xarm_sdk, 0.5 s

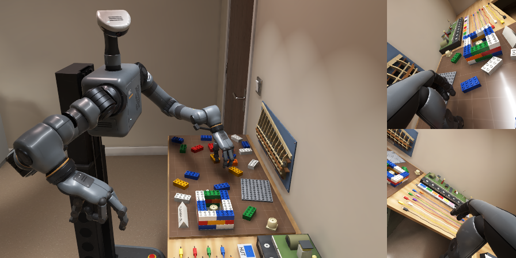R 212 -685 321, 0 0 -100, 100 0 0, 96, tips 17 -13 122, 29 106 123, 6 107 125, -13 40 67. L 508 21 101, 1 0 -100, -64 77 -1, 44, tips 17 -16 124, 26 -76 125, 6 -77 125, -13 -41 67. Base. Camera 477 -1283 825, -7 91 -40, 100 8 2
right.set_servo_cartesian([212.4, -685.5, 321.4, -180.0, 0.0, 90.0])
right.set_gripper_position(850)
right.move_thumb(16.8, -13.0, 121.8)
right.move_index(29.1, 106.0, 123.5)
right.move_middle(5.6, 107.0, 124.6)
right.move_ring(-13.1, 40.1, 67.1)
left.set_servo_cartesian([508.4, 20.9, 101.2, -179.7, 0.4, -139.9])
left.set_gripper_position(388)
left.move_thumb(17.2, -16.5, 123.8)
left.move_index(26.2, -76.5, 124.9)
left.move_middle(5.6, -77.2, 124.6)
left.move_ring(-13.1, -40.6, 66.7)
base.move(0.0, 0.0, 0.0)

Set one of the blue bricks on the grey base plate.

right.set_servo_cartesian([212.4, -685.6, 321.3, -180.0, 0.0, 90.0])
right.move_thumb(16.8, -12.7, 121.9)
right.move_ring(-13.0, 40.1, 67.0)
left.set_servo_cartesian([514.7, -58.4, 73.0, -179.7, 0.2, -153.6])
left.set_gripper_position(373)
left.move_thumb(16.2, -17.2, 123.5)
left.move_index(26.1, -75.7, 123.9)
left.move_middle(5.6, -75.4, 124.6)
left.move_ring(-13.1, -40.9, 66.8)
